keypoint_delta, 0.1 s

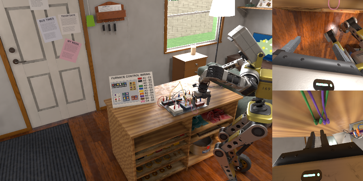R 682 935 1974, -77 64 5, -7 0 -100, 19. L 459 820 1328, 0 100 0, 97 0 26, 110. Base. Camera 990, -2 45 89, 100 5 0

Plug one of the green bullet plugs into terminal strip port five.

R507514498501500497500500510 B500500500
